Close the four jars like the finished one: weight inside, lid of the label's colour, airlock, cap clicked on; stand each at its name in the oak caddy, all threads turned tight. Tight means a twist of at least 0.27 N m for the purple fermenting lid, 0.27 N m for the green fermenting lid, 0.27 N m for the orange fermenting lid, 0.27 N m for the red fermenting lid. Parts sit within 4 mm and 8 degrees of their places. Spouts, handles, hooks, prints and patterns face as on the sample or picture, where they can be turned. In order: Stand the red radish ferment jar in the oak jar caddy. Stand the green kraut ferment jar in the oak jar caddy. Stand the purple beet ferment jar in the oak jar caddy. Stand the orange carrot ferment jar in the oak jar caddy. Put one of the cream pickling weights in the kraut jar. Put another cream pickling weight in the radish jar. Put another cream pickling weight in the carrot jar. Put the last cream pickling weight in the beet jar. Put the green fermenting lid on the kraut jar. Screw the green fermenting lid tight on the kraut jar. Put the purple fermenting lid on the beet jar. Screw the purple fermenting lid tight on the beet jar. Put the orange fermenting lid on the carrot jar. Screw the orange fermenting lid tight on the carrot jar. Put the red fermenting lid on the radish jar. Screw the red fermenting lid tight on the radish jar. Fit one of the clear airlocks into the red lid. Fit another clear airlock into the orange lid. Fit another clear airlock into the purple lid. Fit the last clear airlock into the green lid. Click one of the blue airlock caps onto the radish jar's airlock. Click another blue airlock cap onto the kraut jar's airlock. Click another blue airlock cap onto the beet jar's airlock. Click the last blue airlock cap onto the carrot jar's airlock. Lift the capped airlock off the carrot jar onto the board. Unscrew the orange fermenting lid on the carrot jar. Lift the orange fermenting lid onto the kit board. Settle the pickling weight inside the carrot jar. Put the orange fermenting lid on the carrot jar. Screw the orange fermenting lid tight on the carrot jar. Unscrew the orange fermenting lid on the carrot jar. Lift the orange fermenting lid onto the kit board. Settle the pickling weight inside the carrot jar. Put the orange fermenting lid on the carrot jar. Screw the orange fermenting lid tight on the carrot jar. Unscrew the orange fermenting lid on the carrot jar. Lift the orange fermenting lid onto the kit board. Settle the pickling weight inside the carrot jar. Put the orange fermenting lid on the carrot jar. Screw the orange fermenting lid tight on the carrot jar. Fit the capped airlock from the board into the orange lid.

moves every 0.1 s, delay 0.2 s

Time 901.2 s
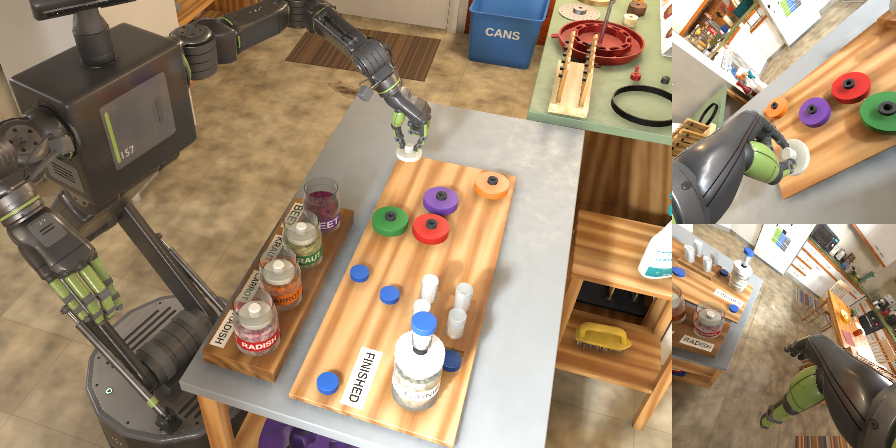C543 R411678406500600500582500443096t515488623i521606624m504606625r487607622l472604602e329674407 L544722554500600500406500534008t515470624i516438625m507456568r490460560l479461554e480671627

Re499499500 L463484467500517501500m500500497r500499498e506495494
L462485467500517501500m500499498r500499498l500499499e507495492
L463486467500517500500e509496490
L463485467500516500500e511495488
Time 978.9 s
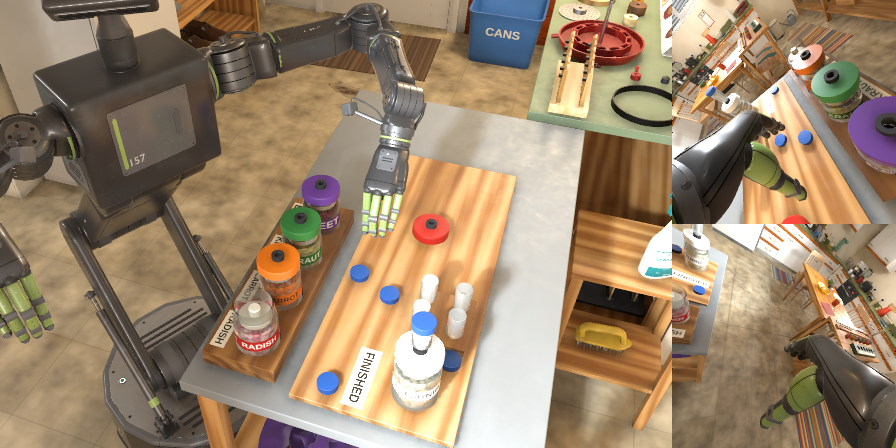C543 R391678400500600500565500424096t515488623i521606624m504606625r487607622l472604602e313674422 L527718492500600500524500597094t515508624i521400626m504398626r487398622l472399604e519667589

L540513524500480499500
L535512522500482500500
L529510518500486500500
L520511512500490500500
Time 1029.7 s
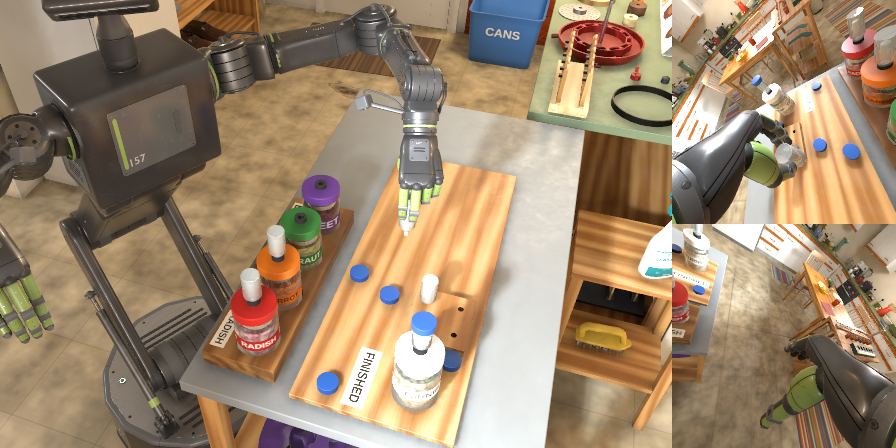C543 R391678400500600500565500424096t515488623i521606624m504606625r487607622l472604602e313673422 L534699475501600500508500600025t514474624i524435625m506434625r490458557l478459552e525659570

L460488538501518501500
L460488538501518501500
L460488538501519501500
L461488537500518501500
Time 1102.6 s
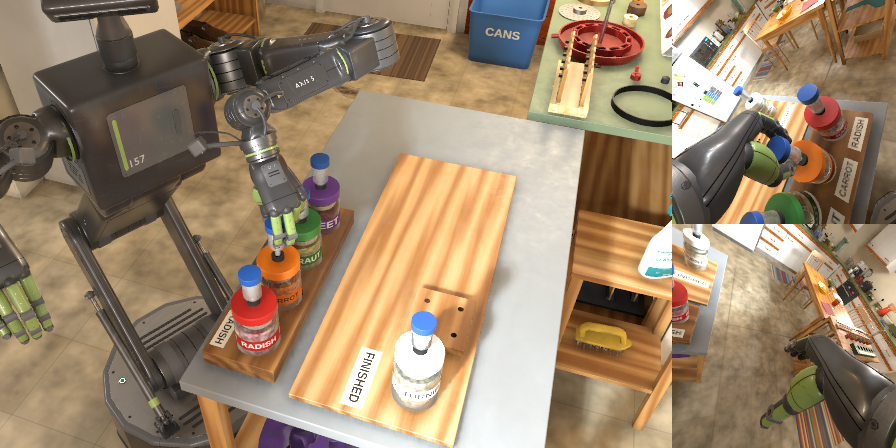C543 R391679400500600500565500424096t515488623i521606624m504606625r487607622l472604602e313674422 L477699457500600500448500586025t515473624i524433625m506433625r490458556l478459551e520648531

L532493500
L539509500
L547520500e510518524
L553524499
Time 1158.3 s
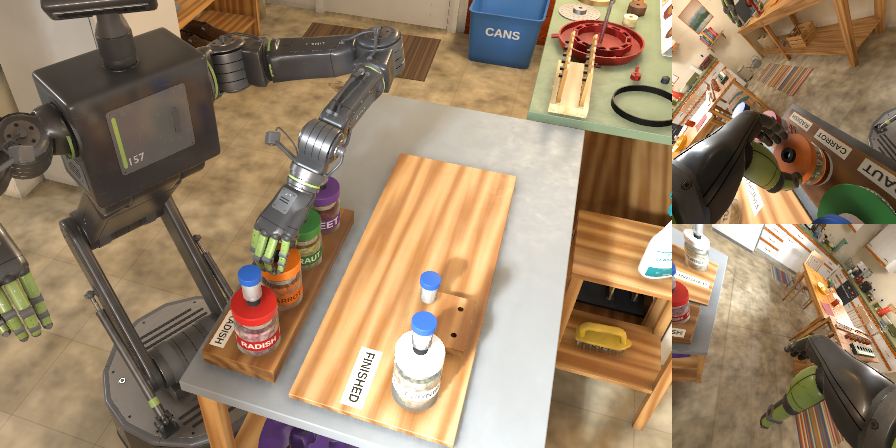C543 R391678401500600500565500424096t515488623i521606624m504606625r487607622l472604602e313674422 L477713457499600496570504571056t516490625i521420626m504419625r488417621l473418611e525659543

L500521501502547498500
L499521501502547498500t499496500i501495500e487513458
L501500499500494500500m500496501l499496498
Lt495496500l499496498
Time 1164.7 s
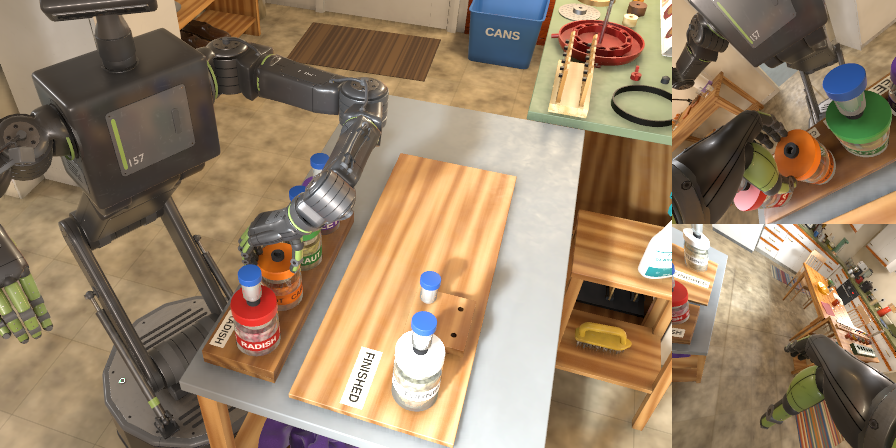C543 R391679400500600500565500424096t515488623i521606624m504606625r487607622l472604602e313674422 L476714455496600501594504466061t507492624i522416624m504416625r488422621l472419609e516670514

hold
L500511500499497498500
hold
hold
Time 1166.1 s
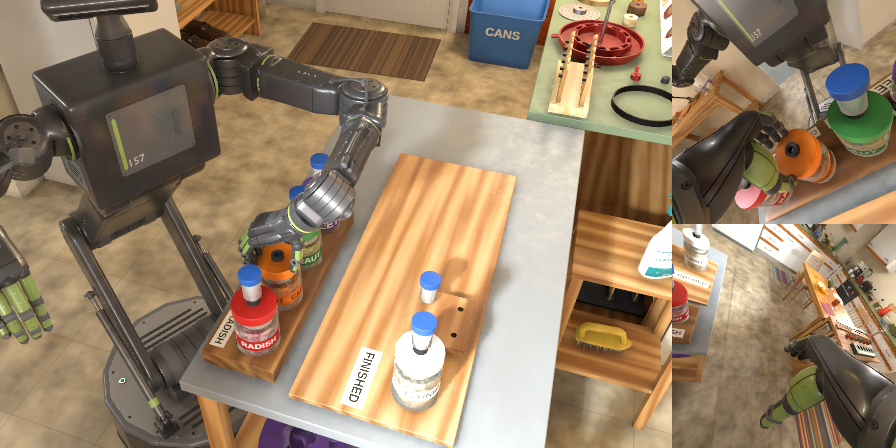C543 R391679400500600500565500424096t515488623i521606624m504606625r487607622l472604602e313674422 L476713454497600501594503466059t508490624i523415625m504416625r488422621l472419609e516670513

L500497502m500502500
L500495502t506492500
L500492501t504494500
L500490501t504503500i500498500r500495500l500496500
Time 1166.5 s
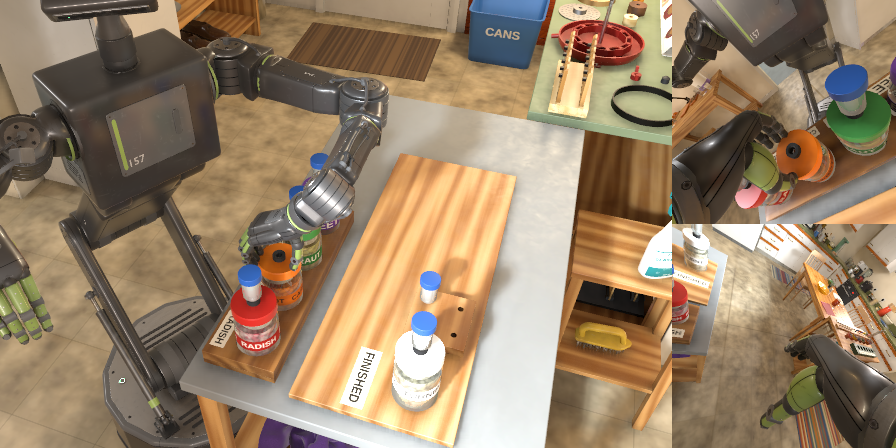C543 R391679400500600500565500424096t515488623i521606624m504606625r487607622l472604602e313674422 L476713455498600501594502466055t511487624i521417625m504417625r488422621l472419609e516669513

L500491501
L500494501t500506500
hold
hold
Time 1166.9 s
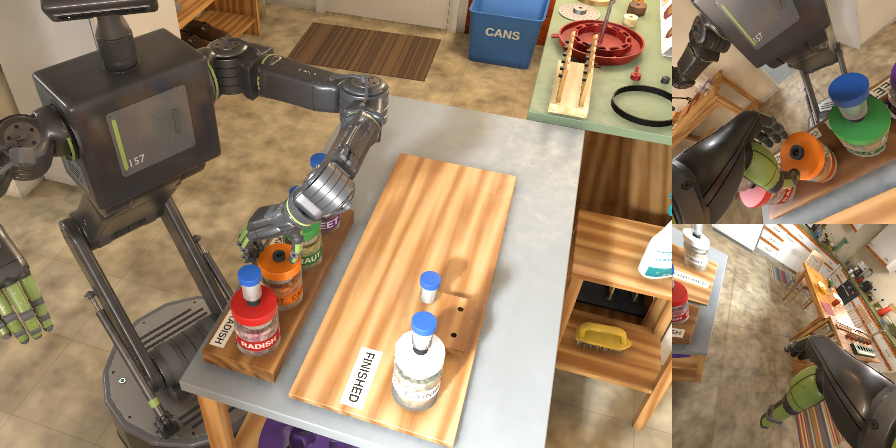C543 R391679400500600500565500424096t515488623i521606624m504606625r487607622l472604602e313674422 L476709454498600501594502466054t515488624i521418625m504418625r488418621l472416609e516668513

L502499506t500502500i500498500m500498500r500498500l500498500
L503499511500500499500t500513500i500486500m500486500r500487500l501490498
L504499514499500498500t500519500i500481500m500480500r500485500l501486496
L504499513i500485500r500487500
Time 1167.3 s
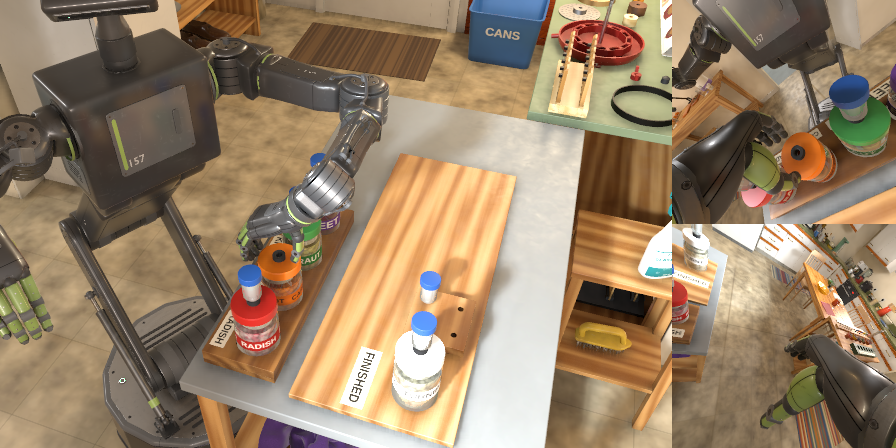C543 R391679400500600500565500424096t515488623i521606624m504606625r487607622l472604602e313674422 L476709455498600501594502466057t515489624i521417625m504418625r488417621l472415609e516668514

L503500508r500492500l499493497
L501502503l499496498
L500502501
L500502501
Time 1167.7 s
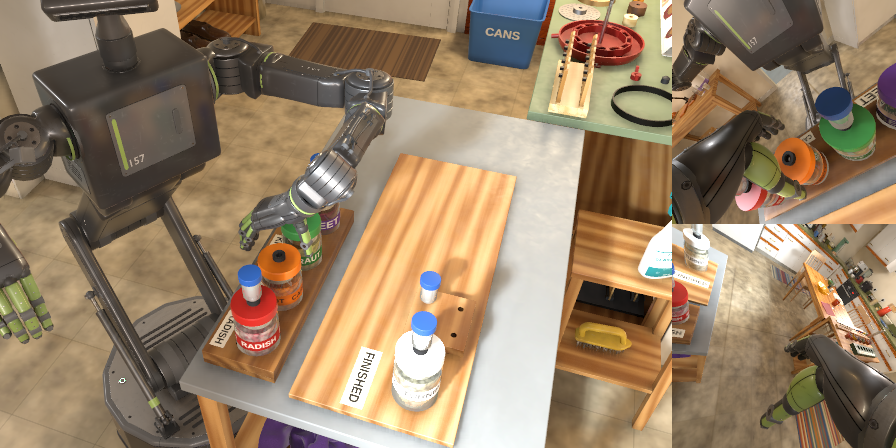C543 R391678400500600500565500424096t515488623i521606624m504606625r487607622l472604602e313674422 L478709459500600500594500466095t515508624i521398625m504398625r488400622l473401605e519668518

hold
L500501502
hold
L500500501
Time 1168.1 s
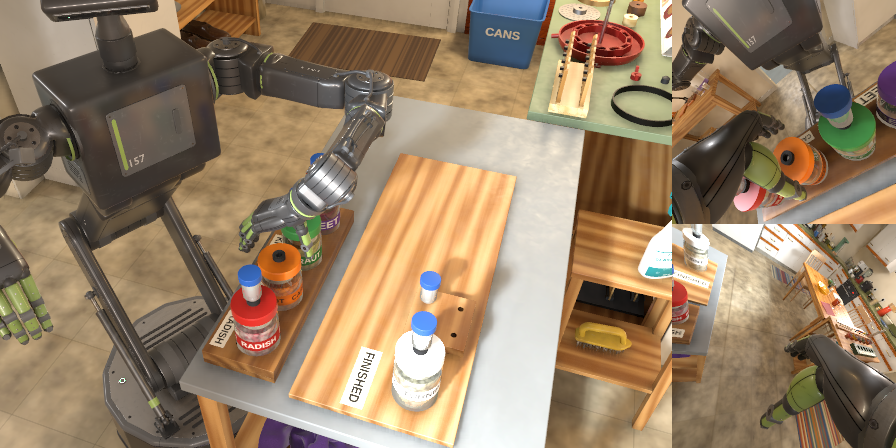C543 R391679400500600500565500424096t515488623i521606624m504606625r487607622l472604602e313674422 L478710459500600500594500466095t515508624i521398625m504398625r488398622l472399604e519668518

hold
hold
L500506502
L500513502
L501514502
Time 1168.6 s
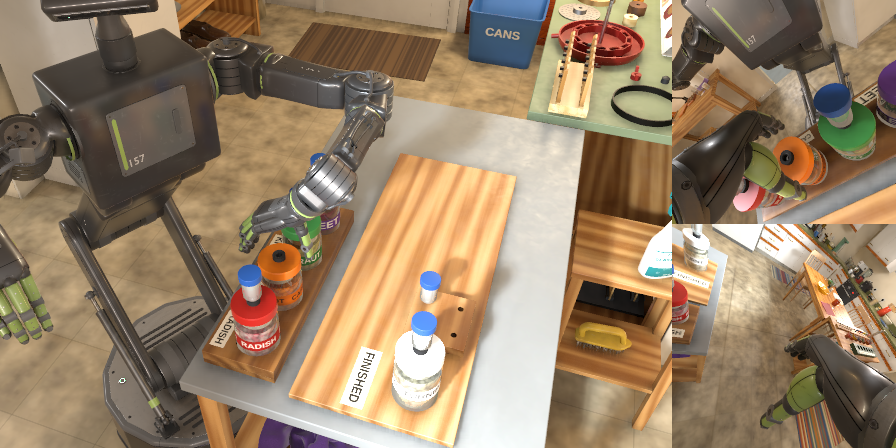C543 R391679400500600500565500424096t515488623i521606624m504606625r487607622l472604602e313674422 L478711459500600500594500466095t515508624i521398625m504398625r488398622l472399604e519669518

L501510501
L500505501
hold
hold
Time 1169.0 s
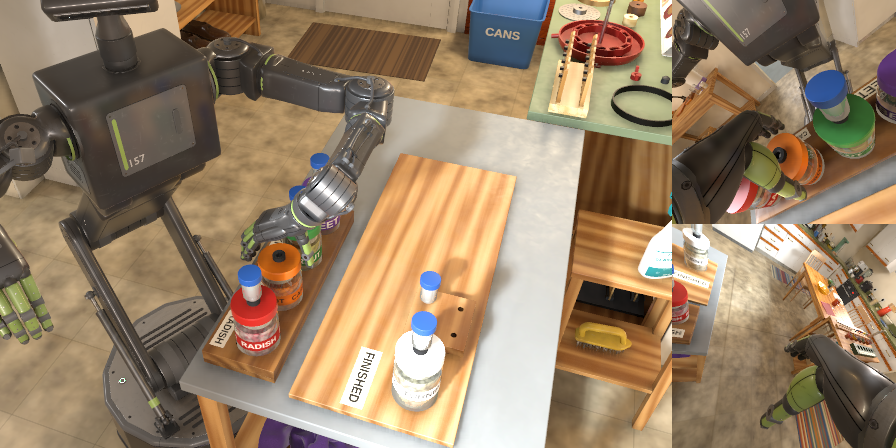C543 R391679400500600500565500424096t515488623i521606624m504606625r487607622l472604602e313674422 L478716459500600500594500466095t515508624i521398625m504398625r488398622l472399604e519672518

hold
Lt500487500i500513500m500512500r500511500l501510504
hold
Lt500494500i500504500m500501500r500505500l500503502
Lt500491501i500501500m500501500r500504500l499500500
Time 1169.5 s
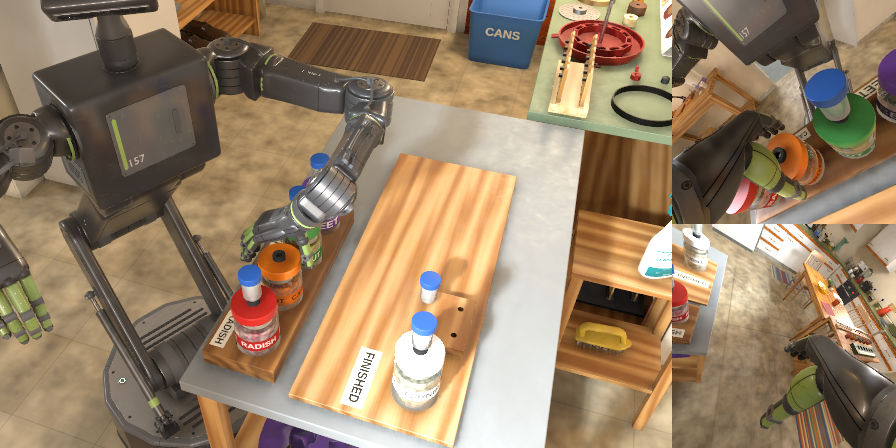C543 R391679400500600500565500424096t515488623i521606624m504606625r487607622l472604602e313674422 L478717459500600500594500466089t515505624i521402626m504401625r488401622l472402605e519672518

Lt501478500i499509501m500506500
Lt502465496i499517500m500511499
Lt502465495i499517500m500511499r500505500
Lt502464494i499519499m500513499l499500500
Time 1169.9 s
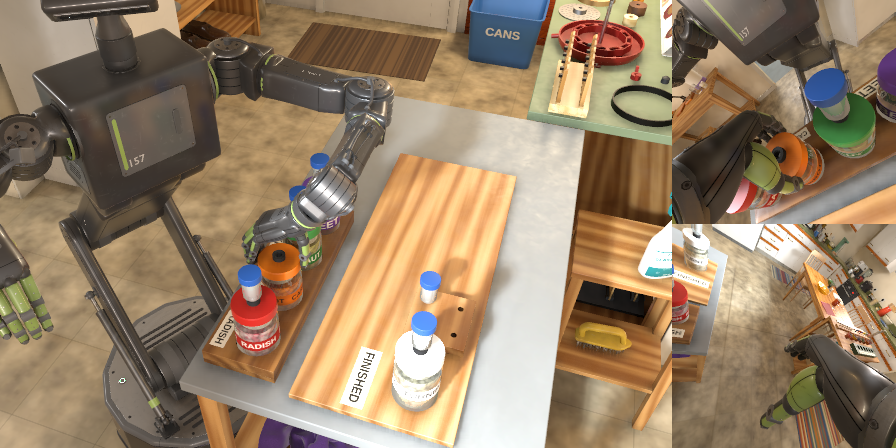C543 R391679400500600500565500424096t515488623i521606624m504606625r487607622l472604602e313674422 L478717459500600500594500466073t515496625i521409626m504406625r488409622l473411609e519672518

L499499502500497500500
L499499502500493500500t501467495i499518499
L499499502500488500500t501470496i500516499m500511499l500499499e505497509
L498499501500483500500t500475498i500513500m500510500
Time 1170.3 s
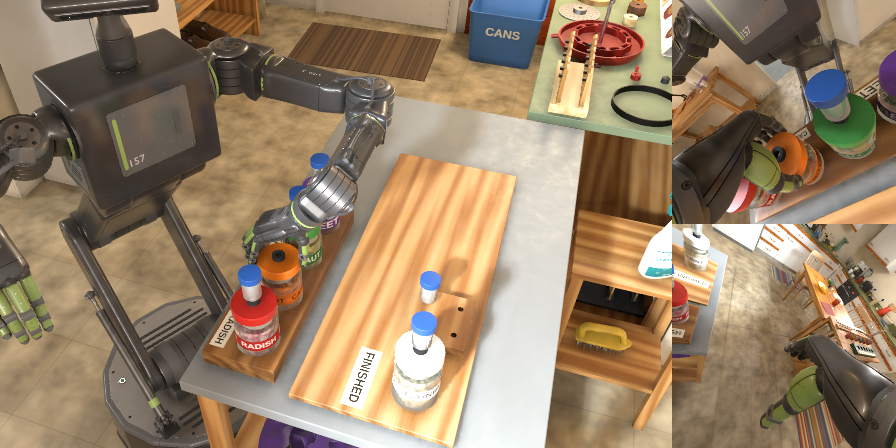C543 R391679400500600500565500424096t515488623i521606624m504606625r487607622l472604602e313674422 L478717459500600500595500468070t516494625i521410626m504407625r487410622l472413610e519672518

L498499501500479500500t500479498i499511500m500509499r501503500
L499499501499478500500t500482499i499509500m500508500
L499499502499478500500t500484499i499508500m500507500
L499499502500479500500t500485500r500502500e506495518
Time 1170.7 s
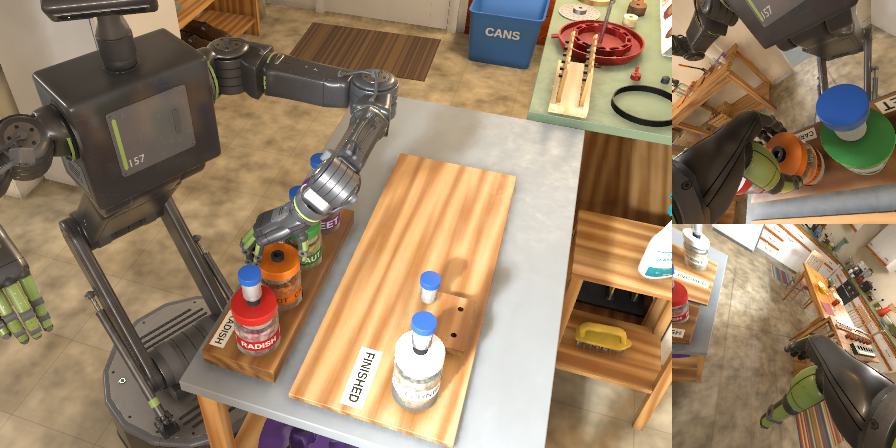C543 R391679400500600500565500424096t515488623i521606624m504606625r487607622l472604602e313674422 L477717459500600500600500494071t515495625i521410626m504407625r488410622l473415610e521671524

L498499501500479500500t501483500
L498499501500478500500t502482499
L499499501500481500500t502478499i499510501m500508500r500503500
L500499501500485500500t502475498i499512500m500509499
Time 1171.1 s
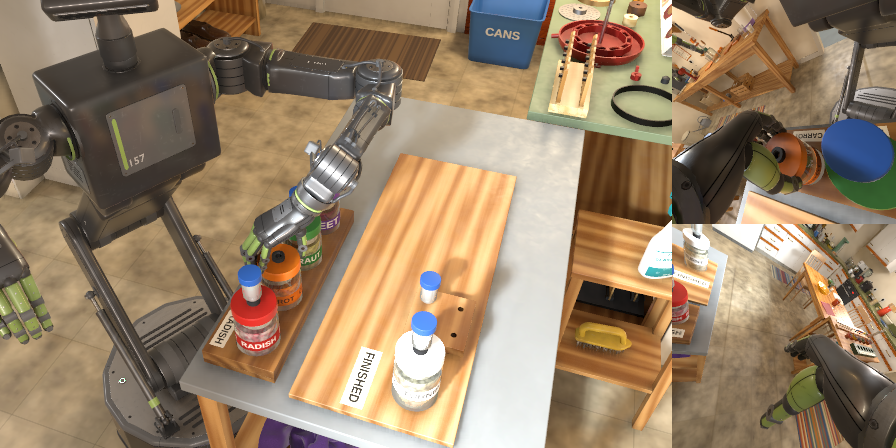C543 R391679400500600500565500424096t515488623i521606624m504606625r487607622l472604602e313674422 L476717459500600500597500525072t514495625i521410625m504407625r487410622l473415610e524670531

L500499501500491500500
L500499501500496500500t502473498i499514500m500510500r501504500
L500499501i499513500m500510500
Lt503474498i499512500
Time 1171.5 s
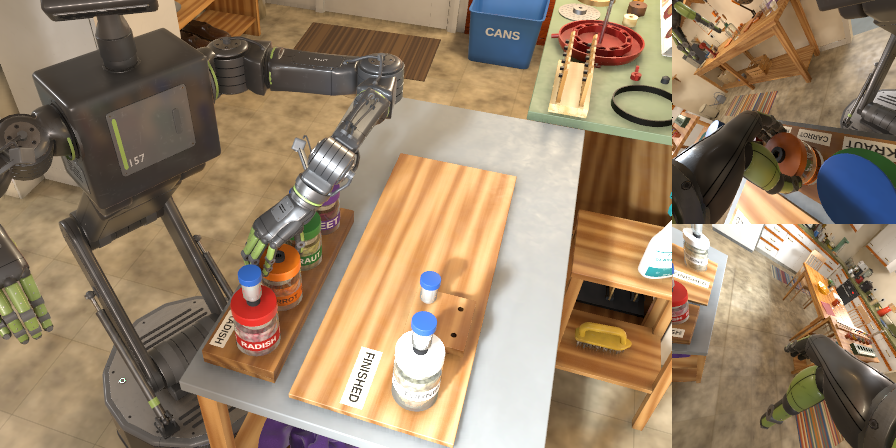C543 R391679400500600500565500424096t515488623i521606624m504606625r487607622l472604602e313674422 L476717459500600501590500543071t514495625i521411626m504407625r487410622l473415610e525669536

hold
Lt501487500i500506500m500505500r500502500l500498500
Lt499500500i500501500m500501500r499500500l500500501
Lt500502500i500498500m500498500r500498500l500498500
Lt500504500i500496500m500496500r500496500l500497499
Lt500507500i500494500m500494500r501493500l500492497
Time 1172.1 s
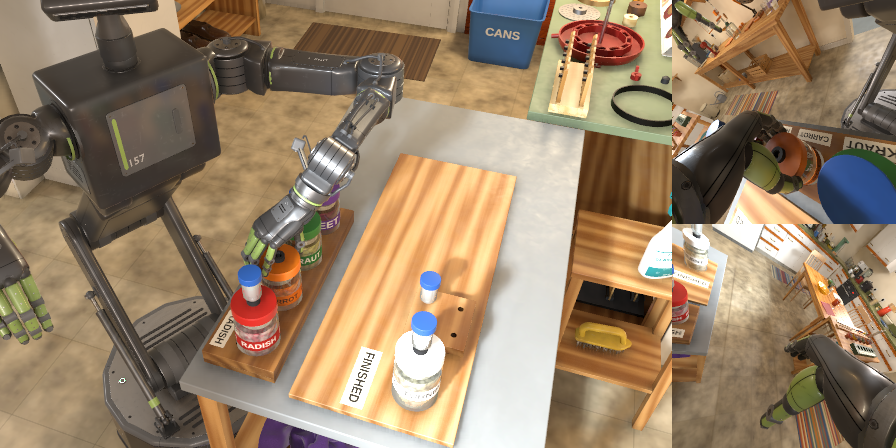C543 R391679400500600500565500424096t515488623i521606624m504606625r487607622l472604602e313674422 L476717459500600500590500543074t514496625i521410626m504406625r487409622l473414610e525669536

Lm500496500l499491497
Lt501504500m500501500r500497500l499492497
Lm500502500
L500498501l500498499
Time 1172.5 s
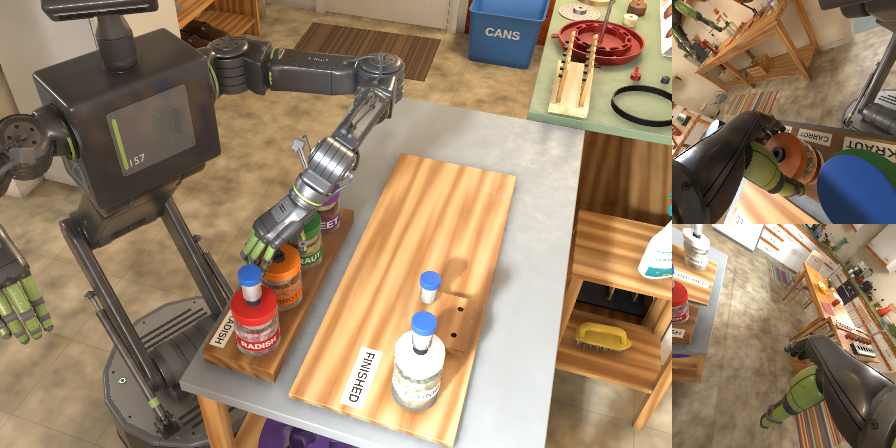C543 R391679400500600500565500424096t515488623i521606624m504606625r487607622l472604602e313674422 L476717459500600501590500543086t514503625i521404626m504400625r488402622l473406607e525669536

L500497502
L500493502l500498499
L500488501
L500485501
L500486502
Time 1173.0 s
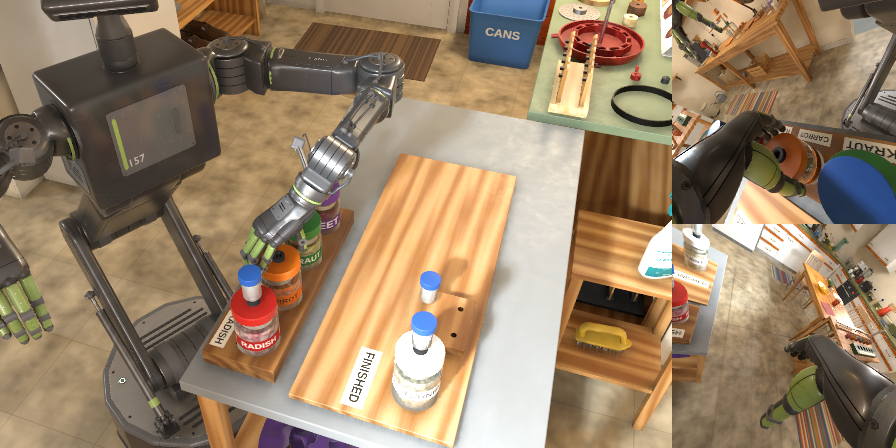C543 R391679400500600500565500424096t515488623i521606624m504606625r487607622l472604602e313674422 L476715459500600500590500543086t515504625i521403626m504402625r487402622l473404606e525668536

L500489502
Le500495501
hold
hold
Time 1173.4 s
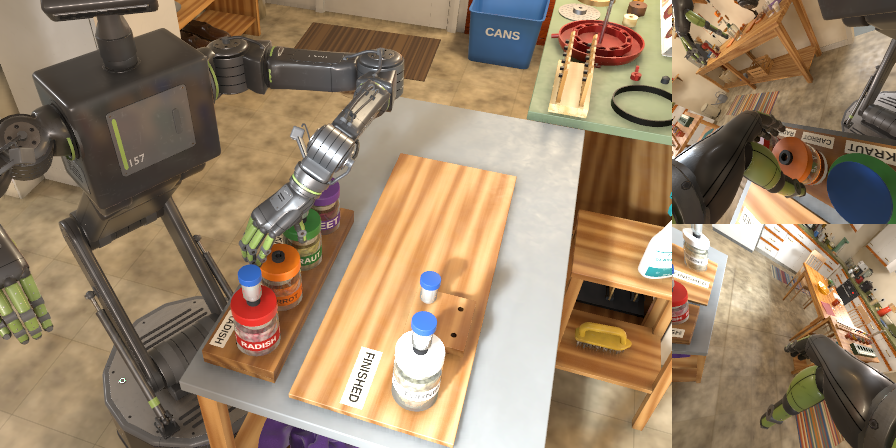C543 R391679400500600500565500424096t515488623i521606624m504606625r487607622l472604602e313674422 L476710459500600500590500543086t515504625i521403626m504402625r487402622l473404606e525667536

hold
L501499501499508500500t500489500i500511500m500512500r500512500l500511503
L502499500499517500500l500512503
L502500499500527500500t500490500i500510500m500512500r500511500l500506502
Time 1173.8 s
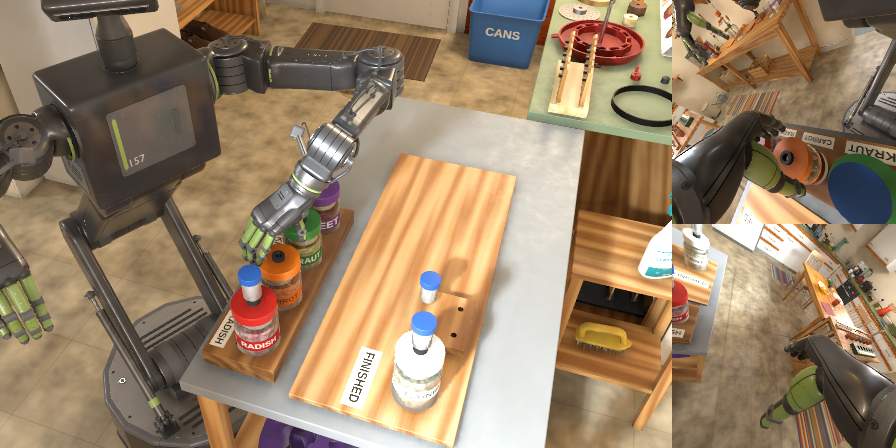C543 R391679400500600500565500424096t515488623i521606624m504606625r487607622l472604602e313674422 L476710459500600500590500543086t515504625i521403626m504402625r487402622l473404606e525666536

L503500499500534500500t500497500m500505500l499499499e491504471
L502499499500537500500t500497500i500503500m500503500r500503500l499497498
L502499498500538500500l499498498
L501499498500538500500t500497500m500501500e483500465
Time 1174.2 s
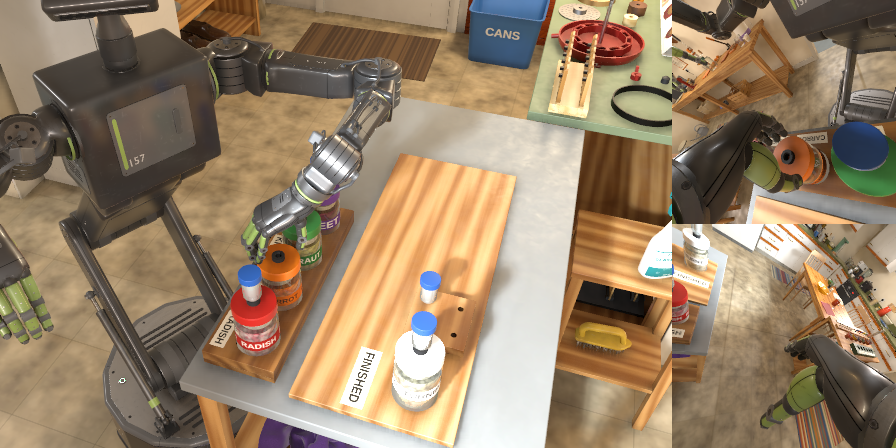C543 R391679400500600500565500424096t515488623i521606624m504606625r487607622l472604602e313674422 L477710459499600500600501508062t515493625i521416626m504416625r487416622l473416611e523668528

L500499499501536500500i500502500m500501500l499499499
L500499499501530500500t500487499i499508499m500504499
L500500500500522500500t500496500i500502500m500502500
L500500501500511500500t500502500i500498500m500499500
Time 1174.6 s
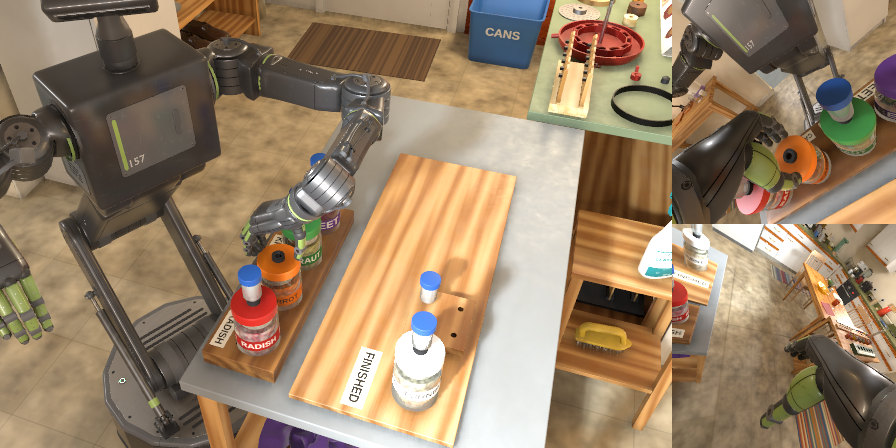C543 R391679400500600500565500424096t515488623i521606624m504606625r487607622l472604602e313674422 L477710457499600501589501454057t515490625i521417626m504417625r487417622l472415609e516669513

hold
hold
hold
hold
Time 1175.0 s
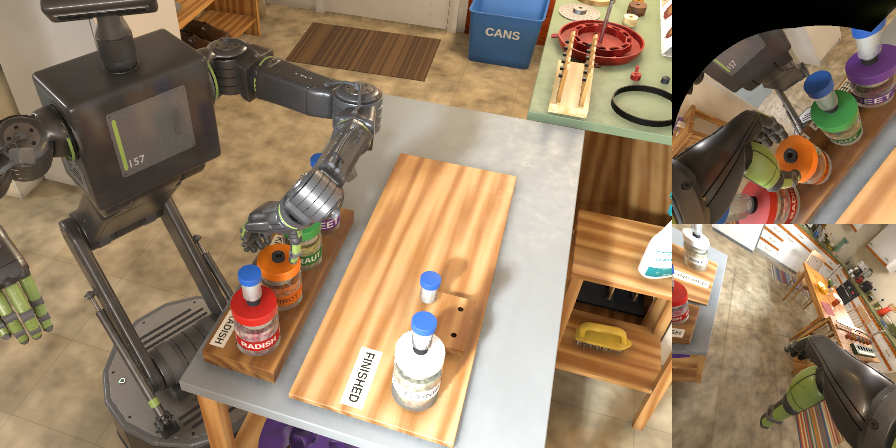C543 R391679400500600500565500424096t515488623i521606624m504606625r487607622l472604602e313674422 L477710457499600501578502437054t515487625i521419625m504418625r487417622l472415610e513669508

L499503500
L499506500
L499507501e499500498
L500507502
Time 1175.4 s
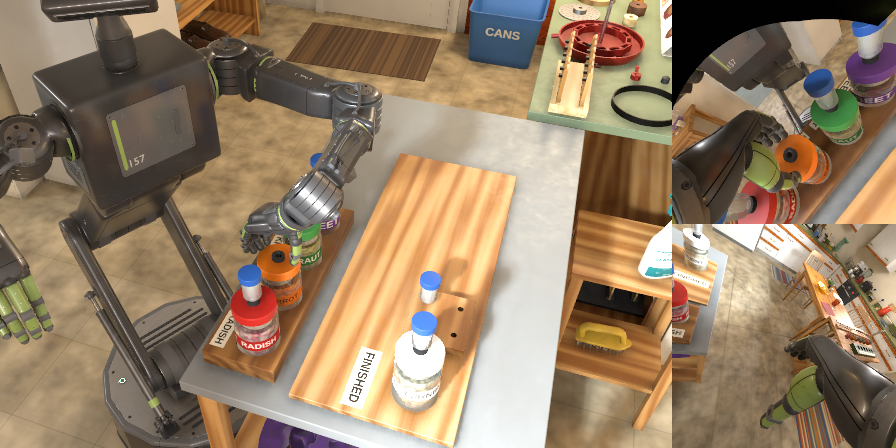C543 R391679400500600500565500424096t515488623i521606624m504606625r487607622l472604602e313674422 L477711457499600501578502437056t515489625i521418625m504418625r487417622l472415610e513669508

L500507502499501500500
L500510501499500500500
L501513501500494500500i500499500
L501515501500487499500
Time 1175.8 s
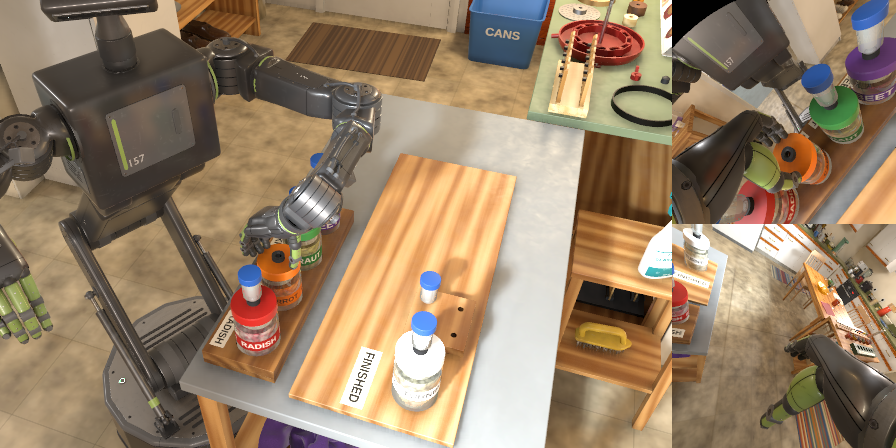C543 R391679400500600500565500424096t515488623i521606624m504606625r487607622l472604602e313674422 L477713457498600501577502437056t516489625i521419625m504418625r487417622l472415610e513669508

L501516501499478499500t500499500
L500517500499470499500t503498500i498497501m499499501
L501517500500466499500t506498500m499499502e515507526
L502516500501465499500t510498501e515503530
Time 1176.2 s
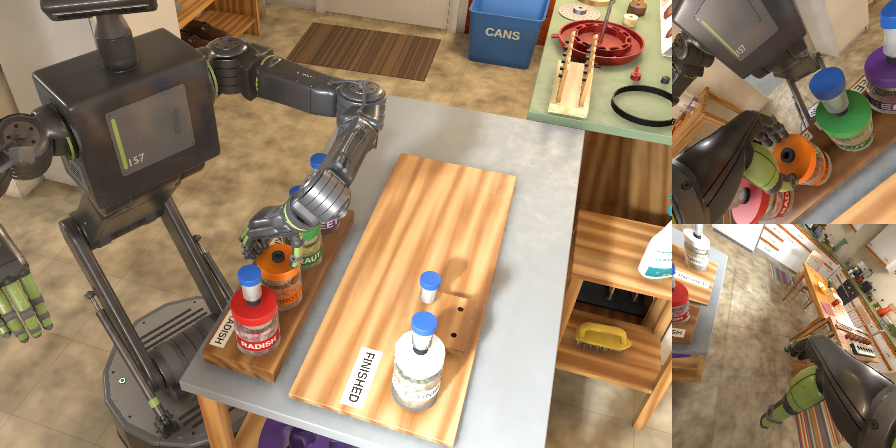C543 R391678400500600500565500424096t515488623i521606624m504606625r487607622l472604602e313674422 L477713457497600501590503456057t509490624i522418625m505418624r487417622l472415610e515671512

L503516500501465499500t512497501m498498503
L503516501501465499500t514497501m497498503
L503516502501465499500t514497501
L502517503502465499500t512496500i499499500m498497503e508498529
